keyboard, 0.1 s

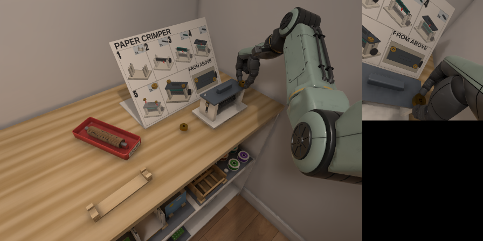R 240 392 625, 0 100 0, -32 0 95, 11, tips 19 35 149, 21 77 150, 8 53 85, -13 48 75. Base. Camera 513, 2 69 72, 100 -2 0

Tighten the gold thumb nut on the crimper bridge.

> e7 x11 middle 0 0 -1 ring 0 0 -2
